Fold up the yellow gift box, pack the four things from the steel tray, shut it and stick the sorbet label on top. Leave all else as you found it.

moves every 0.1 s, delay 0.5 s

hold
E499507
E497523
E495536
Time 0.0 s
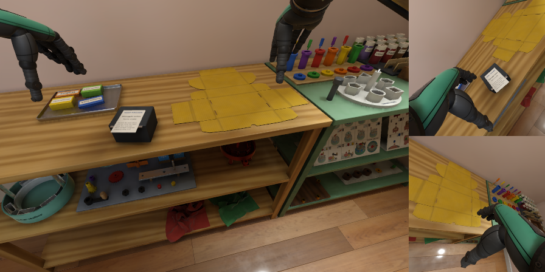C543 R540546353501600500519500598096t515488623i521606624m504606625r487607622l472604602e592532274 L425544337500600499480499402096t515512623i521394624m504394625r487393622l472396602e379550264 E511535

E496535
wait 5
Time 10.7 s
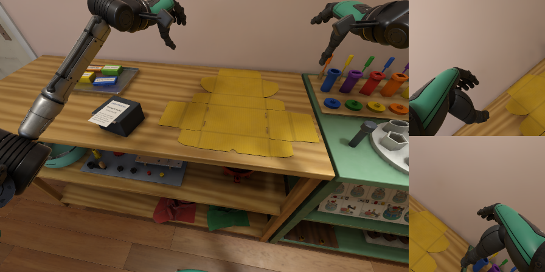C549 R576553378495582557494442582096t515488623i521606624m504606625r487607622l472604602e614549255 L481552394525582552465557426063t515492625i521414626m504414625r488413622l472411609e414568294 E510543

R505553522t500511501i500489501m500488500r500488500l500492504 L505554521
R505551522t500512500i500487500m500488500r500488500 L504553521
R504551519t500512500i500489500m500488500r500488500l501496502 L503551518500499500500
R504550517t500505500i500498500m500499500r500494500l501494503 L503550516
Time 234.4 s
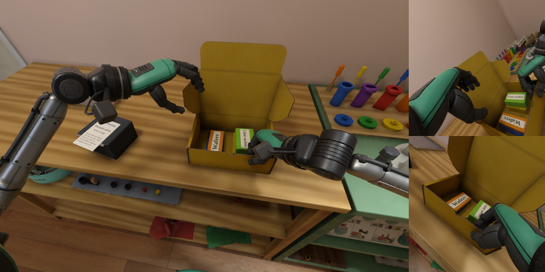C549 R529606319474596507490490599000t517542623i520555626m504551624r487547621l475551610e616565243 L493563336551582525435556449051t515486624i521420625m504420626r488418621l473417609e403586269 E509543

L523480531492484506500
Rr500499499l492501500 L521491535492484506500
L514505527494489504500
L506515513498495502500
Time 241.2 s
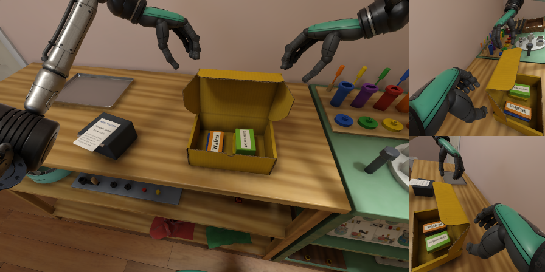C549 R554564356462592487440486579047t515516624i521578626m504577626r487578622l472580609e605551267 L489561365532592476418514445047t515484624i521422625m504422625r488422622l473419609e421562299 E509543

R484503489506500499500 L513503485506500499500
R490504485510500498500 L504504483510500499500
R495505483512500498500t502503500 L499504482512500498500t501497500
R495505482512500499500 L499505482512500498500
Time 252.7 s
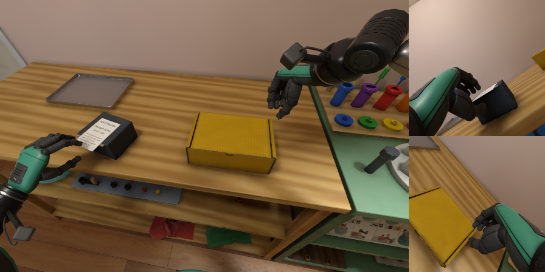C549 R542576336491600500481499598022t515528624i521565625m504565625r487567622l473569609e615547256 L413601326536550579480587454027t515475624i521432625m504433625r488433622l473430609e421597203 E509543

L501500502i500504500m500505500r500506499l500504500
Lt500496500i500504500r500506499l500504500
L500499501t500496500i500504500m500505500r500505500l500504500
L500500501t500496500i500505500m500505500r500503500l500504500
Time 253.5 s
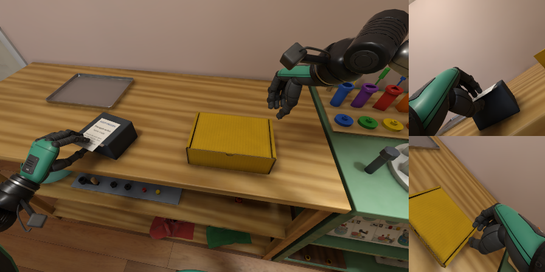C549 R542576336491600500481499598022t515528624i521565625m504565625r487567622l473569609e615547256 L415601330536550579480587454010t515467624i521441625m504443625r488447621l473440609e419597205 E509543

Lt500495499i500502499m500503499l500505500
L501500501t501490496i500505497m500505498r500502499
R500500500 Lt501486494i499508496m500506498
hold
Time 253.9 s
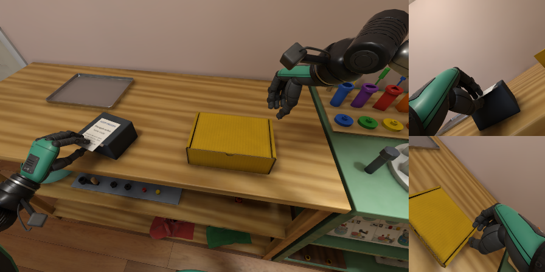C549 R542576336491600500481499598022t515528624i521565625m504565625r487567622l473569609e615547256 L415601330536550579480587454003t515465625i521446626m504446626r488449622l473445609e419598205 E509543

Lr501502499
hold
hold
L497492494
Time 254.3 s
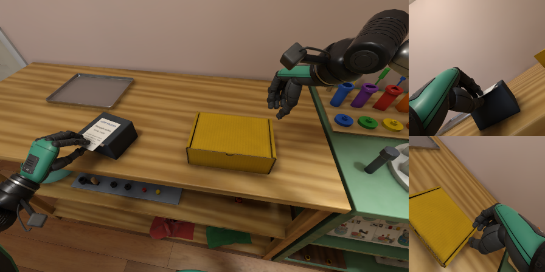C549 R542576336491600500481499598022t515528624i521565625m504565625r487567622l473569609e615547256 L415601330535550579480587455000t515462624i521447625m504447625r487449621l473450609e419598205 E509543

L494482487
L492476482
L492474481t501491497i500508497m501505498r499500500e494488483
L493474484e493488485
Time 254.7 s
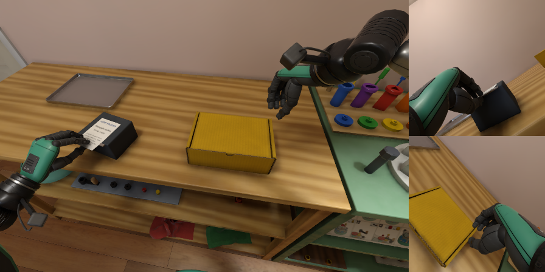C549 R542576336491600500481499598022t515528624i521565625m504565625r487567622l473569609e615547256 L415601330535550579479587455000t515461624i520448625m504447625r488449621l473450609e419598205 E509543

L495473488e494489488
L496472491e494490490
L497471493e492490492
L498471494e490490494
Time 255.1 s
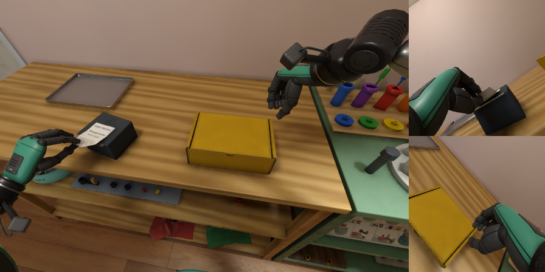C549 R542576336491600500481499598022t515528624i521565625m504565625r487567622l473569609e615547256 L413593324535550579480586454000t515459623i520448625m504448625r488451621l473450609e417594199 E509543

L502472497e489491497
L520482506500506500500e485494504
L539492515500511500500e482498514
L551498519500515500500e479500521
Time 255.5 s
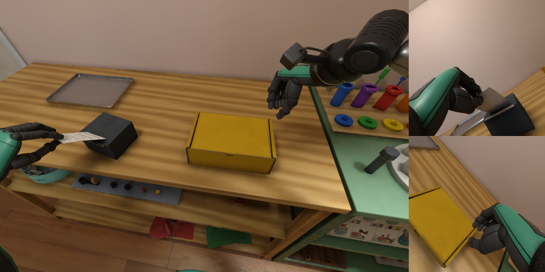C549 R542576336491600499481499598022t515528624i521565625m504565625r487567622l473569609e615547256 L411582320535551579479586454000t516460623i521448625m505449625r487450621l473450609e414589195 E509543

L553499518500515501500e478501525
L554500516500516501500e477500529
L554499515500516501500
L554499515500517501500
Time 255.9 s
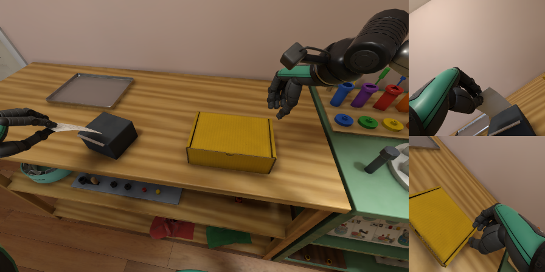C549 R542576336491600500481499598022t515528624i521565625m504565625r487567622l473569609e615547256 L419574322541551576476586455000t516460623i521448625m505449625r487450621l473450609e408586197 E509543

L554499515499517501500
L554500514499518501500e481497549
L554499513499518501500
L554499512500519501500
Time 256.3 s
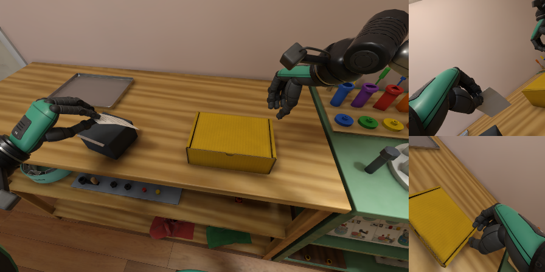C549 R542576336491600500481499598022t515528624i521565625m504565625r487567622l473569609e615547256 L441574328556551565466586462000t516460623i521448625m505449625r487450621l473450609e399586208 E509543

L554499511500519501500
L552499510499520501500
L550499510499520502500e515501557
L547499510500520501500e522502555
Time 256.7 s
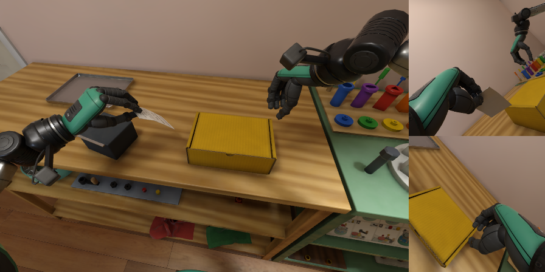C549 R542576336491600500481499598022t515528624i521565625m504565625r487567622l473569609e615547256 L464573333570553548456585471000t516460623i521448625m505449625r487450621l473450609e391586228 E509543

L545499509500520501500
L543499508499520501500
L541498508499520501500
L539498508499520501500
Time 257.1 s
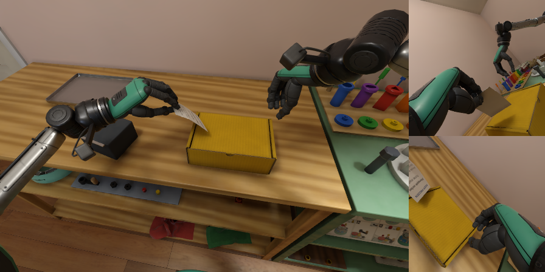C549 R542576336491600500481499598022t515528624i521565625m504565625r487567622l473569609e615547256 L486573336580555526448584484000t516460623i521448625m505449625r487450621l473450609e395587252 E509543

L534498508500518501500
L521498505500512501500
hold
L500499499
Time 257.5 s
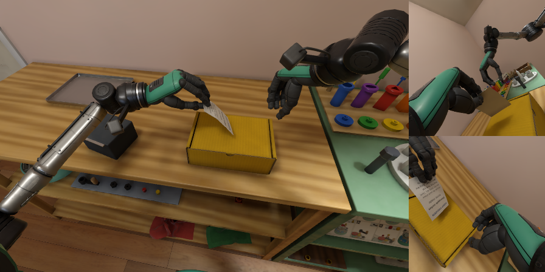C549 R542576336491600500481499598022t515528624i521565625m504565625r487567622l473569609e615547256 L504573338583556502444583499000t516460623i521448625m505449625r487450621l473450609e408587272 E509543

hold
hold
hold
L499511502
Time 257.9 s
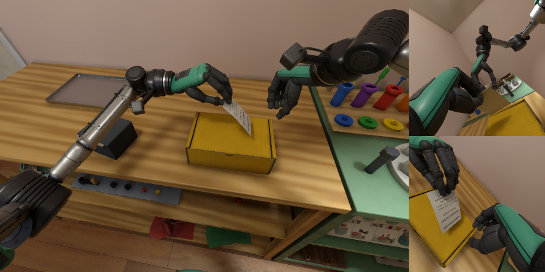C549 R542576335491600499481499598022t515528624i521565625m504565625r487567622l473569609e614547256 L513573340581557486443582509000t516460623i521448625m505449625r487450621l473450609e419585282 E509543

L498521503
L498523502
L498518501
L494516501e497501497
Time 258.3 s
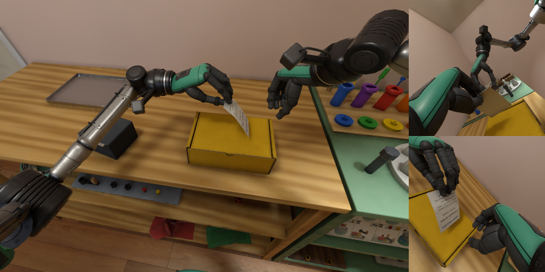C549 R542576336491600500481499598022t515528624i521565625m504565625r487567622l473569609e615547256 L513573340581557487443582509000t516460623i521448625m505449625r487450621l473450609e419585282 E509543

R498502500 L490516501
R487511503 L488517501
R475522505 L489517501
R470529506e485511517 L491517502
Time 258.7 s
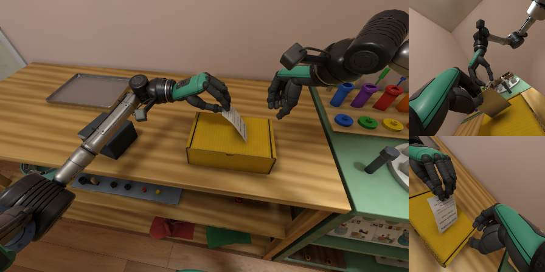C549 R542576336491600499481499598022t515528624i521565625m504565625r487567622l473569609e615547256 L513581341581557487444582509000t516460623i521448625m505449625r487450621l473450609e421587281 E509543

R471532506e484511516 L493517502
R473533505 L497515500
R476532504 L500512499
R485523502 L501507499
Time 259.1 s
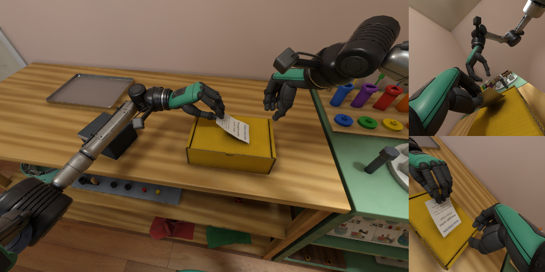C549 R537581337491600499481499598022t515528624i521565625m504565625r487567622l473569609e612550259 L508588341581557487444582509000t516460623i521448625m505449625r487450621l473450609e419588279 E509543

R494513501
R499507500
R500505499
R500503499
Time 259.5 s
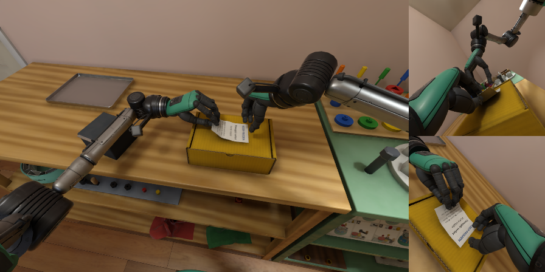C549 R526594339491600499481499598022t515528624i521565625m504565625r487567622l473569609e605555265 L507594341581557487444582509000t516460623i521448625m505449625r487450621l473450609e420589278 E509543

Rm500501500 Lt501491497r501501500
hold
hold
R501503500
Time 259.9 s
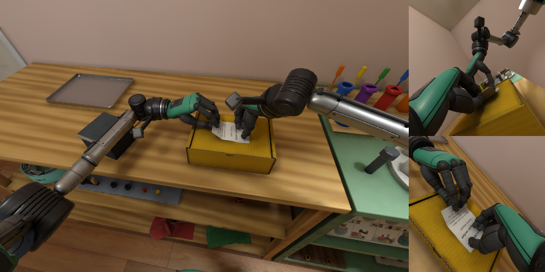C549 R524598339491600500481498598022t515528624i521565625m504565625r487567622l473569609e604557266 L507595341581557487444582509000t516460623i521449625m505449625r487450621l473450609e420589278 E509543

R501505500
R501506499
R501507499m500501501
hold
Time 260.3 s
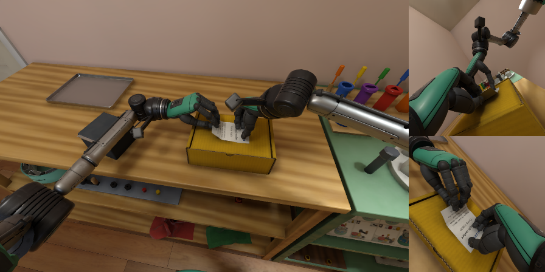C549 R524598339491600500481498598022t515528624i521565625m504565625r487567622l473569609e604557266 L507595341581557487444582509000t516460624i521449625m505449625r488450621l473450609e420589278 E509543

Rt499499500m499501502
hold
hold
R501508499m500502502 L503497501t501495499i500503499m500502499
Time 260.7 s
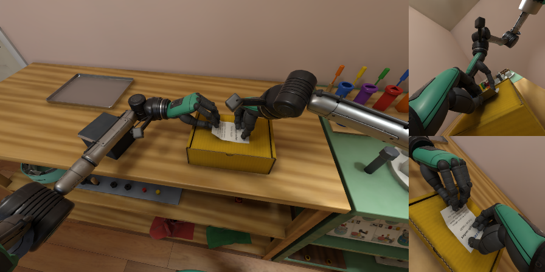C549 R524598340491600500481498598022t515528624i521565625m504565624r487567622l473569609e604557266 L507595342581557487444582509000t516460624i521449625m505449625r488450621l473450609e420589278 E509543

L505494501t499500500i500501500m500501500
Rm500503502 L506493500t500501500i500499500m500499500r500499500l500499500
L506494500t500502500i500498500m500498500r500498500l500498500
L504496501t500502500i500497500m500497500r500497500l500497500
Rm500504502 Lt500503500i500497500m500497500r500496500l500496500
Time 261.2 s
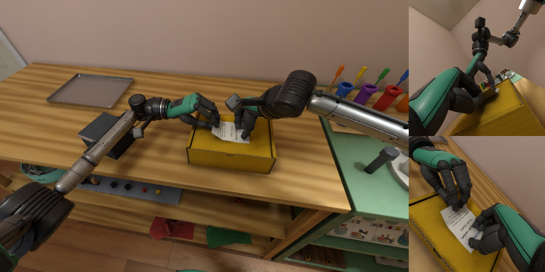C549 R524598340491600501481498598022t515527624i521565625m503564625r487567622l473569609e604557266 L507594342581557487444582509000t516460624i521449625m505449625r488450621l473450609e420589279 E509543

Rm501504503 Lt500510500i500490500m500489500r500493499l499488500
Rt500501500 Lt499513500i500489500m500489500r500487500l499486500
Lt499514500
Rm500505503 Lt499510500l500493500
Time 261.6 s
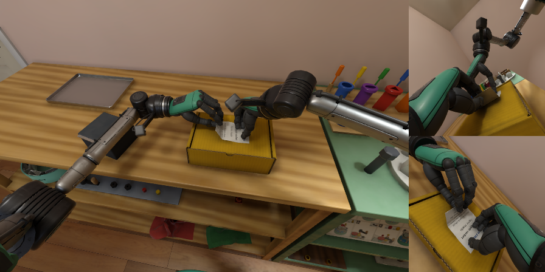C549 R524598340491600501481497598022t515528624i521565625m504565625r487567622l473569609e604557266 L509592341581557487444582509000t516462624i521447625m504447625r488449621l473449609e421589279 E509543

L499500501t498507500
L495500502
L490500503t498501500r499499501
Rm500506503 L486499504t498498500
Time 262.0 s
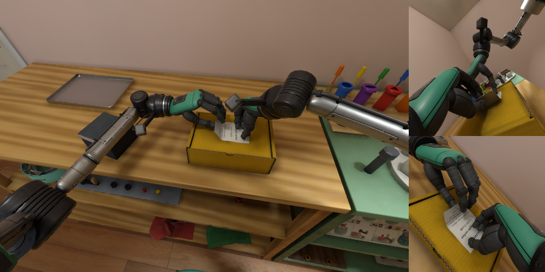C549 R524598340491600501481497598022t515528624i521565625m504564625r487567622l473569609e604557266 L509592341581557487444582509022t516474624i521436625m504436625r488437621l472435609e421589279 E509543

L482498506t499496500
L476497516t499495500
Rm499505503 L472497527501500501500t500494499
Rm498504503 L477501537501500502500
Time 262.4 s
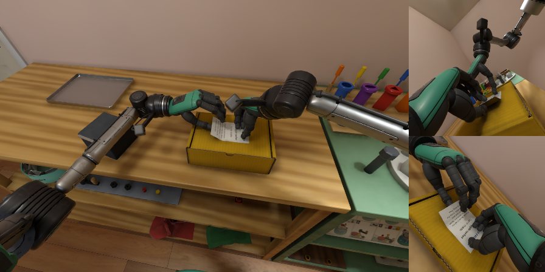C549 R524598340491600501481497598022t515528624i521565625m504565625r487567622l473569609e604557266 L508592341581557487444582509031t515481624i521435625m504435626r488434621l472432609e420589279 E509543

L485506538t499496499
L495507525t500498500
R503509499m499503503 Lt501498501
Rm499503503
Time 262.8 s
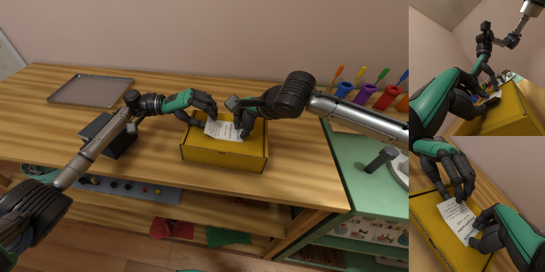C549 R524598340491600501481497598023t515529624i521565625m505568625r487567622l473569609e604558266 L500592347581557487444582509027t515477625i521435625m504435626r487434622l472432609e420587282 E509543

L500500501500499501500
hold
hold
Rm499502502
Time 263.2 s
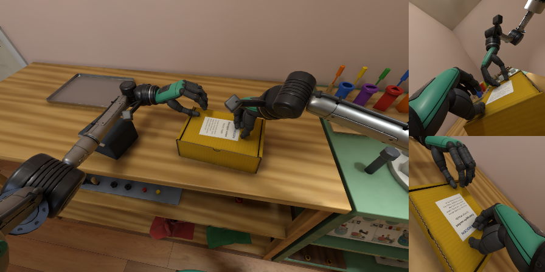C549 R524598340491600502481497598022t515529624i521565625m504566625r487567622l473569609e604558266 L497594357580558487443582510023t514473624i521435625m504435626r487434622l472432609e426581289 E509543

hold
hold
L502500501
hold
hold
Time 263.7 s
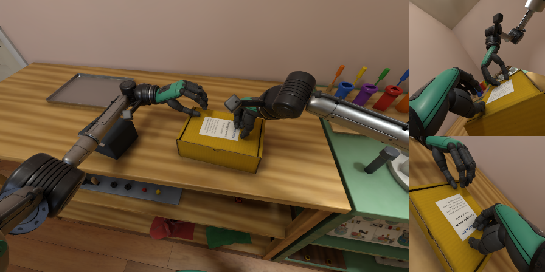C549 R524598340491600502480496598022t515529624i521565625m504567626r487567622l473569609e604558266 L497594357580559487442581509022t515472625i521435625m504435626r487434622l472432609e426581289 E509543

Rm500501502
hold
L499501504500502500500
L495501510500505500500
Rm499501502 L493501514500507500500
L494501515500507500500
L495500512500507501500
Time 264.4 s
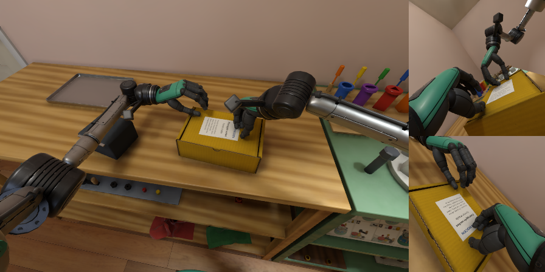C549 R524598340491600502480496598022t515529624i521565625m504566626r487567622l473569609e604558266 L497594357580559487442581509022t515472625i521435625m504435626r487434622l472432609e426581289 E509543

L497499506
hold
hold
L500500501
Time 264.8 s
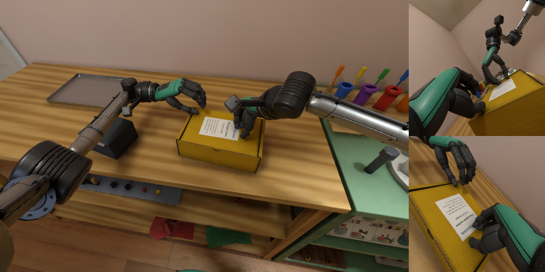C549 R524598340491600502481496598022t515529624i521565625m504566625r487567622l473569609e604558266 L494594361579558482443581513022t515472625i521435625m504435626r487434622l472432609e434572298 E509543

Rm499500501
hold
hold
L501503501
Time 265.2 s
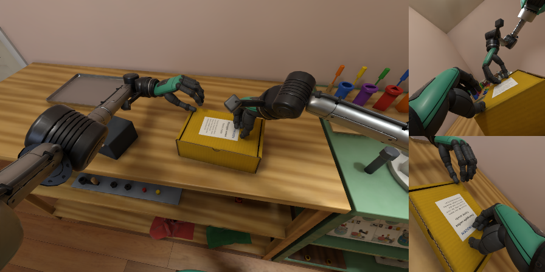C549 R524598340491600502480496598022t515529624i521565625m504566626r487567622l473569609e604558266 L493594363578559478444581516022t515472625i521435625m504435626r487434622l472432609e440564303 E509543

L501505500
L501505499
L501505499t500501500
Rm500500502 Lt500503500
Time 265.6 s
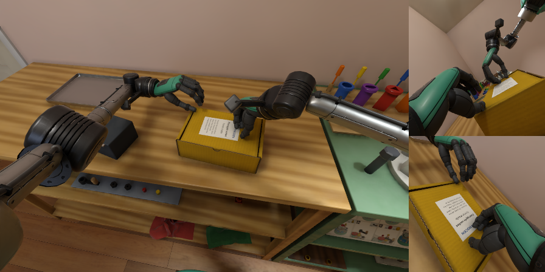C549 R524598340491600502480496598022t515529624i521565625m504566625r487567622l473569609e604558266 L493594363578559478443581516022t515472625i521435625m504435626r487434622l472432609e440564302 E509543

Lt500505500
Lt500506501
Lt500507501
Rm499499502 Lt501508502
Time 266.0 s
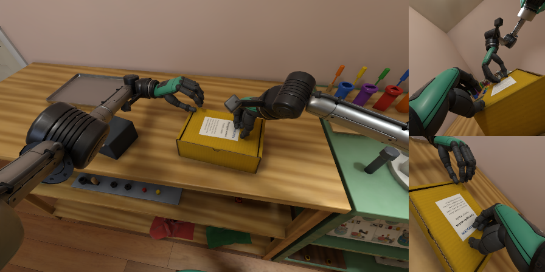C549 R524598340491600502480496598022t515529624i521565625m504566625r487567622l473569609e604558266 L493595363578559478444581516018t515468624i521435625m504435626r487434622l472432609e441563303 E509543

L502503501499498500500t501508502
Lt501509502
Lt500509502
Lt500511502
hold
Lt500511502
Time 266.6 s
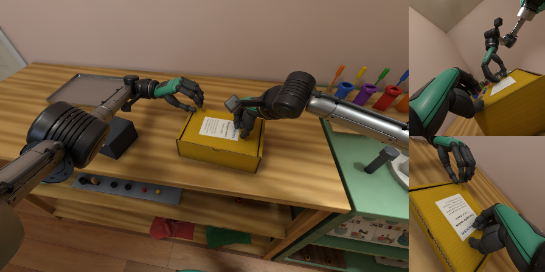C549 R524598340491600502480496598022t515529624i521565625m504566626r487567622l473569609e604558266 L493595363578559479443581516019t515469624i521435625m504435626r487434622l472432609e440564303 E509543

R503509499 Lt500512502
R497507501m500499501
R489506503 Lt499513502
R483505504 Lt499513502
R480504505 Lt499513502
R480503506m500506503 Lt498513502
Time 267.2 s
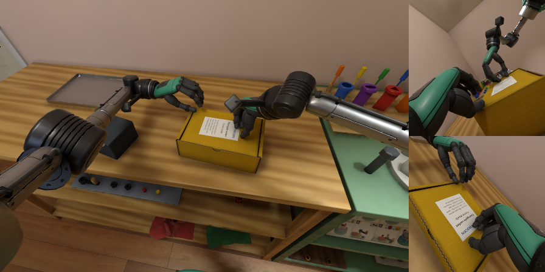C549 R524598340491600502480496598022t515529624i521565625m504566626r487567622l473569609e604558266 L493595363578559480443581515019t516469624i521435625m504435626r487434622l472432609e439565302 E509543

R480503507t500499500m500507503 Lt498514501
R481504507m500508503
R481504507m500509503
R481504507m500510503 Lt498514502
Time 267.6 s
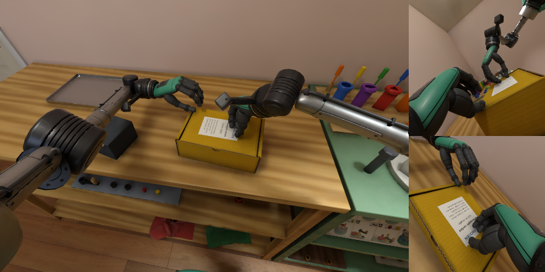C549 R518598342491600500481498598019t515529624i521565625m504560624r487567622l473569609e599558270 L493595363578559480443581515020t516470624i521435625m504435626r487434622l472432609e438565302 E509543

R480504507m500510503 Lt498514502
R481504507m500510503
R481504507 Lt498515502
R481503507m501509504
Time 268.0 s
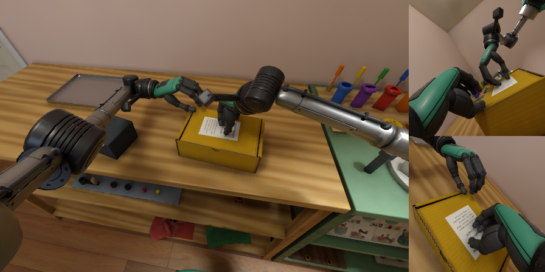C549 R510598344491600500481498598021t515528624i521565625m504561624r487566622l473569609e593559275 L493595363578559480443581515021t516471624i521435625m504435626r487434622l472432609e438565302 E509543

R482504506m501509504 Lt497515502
R488504504
hold
Lt497516502
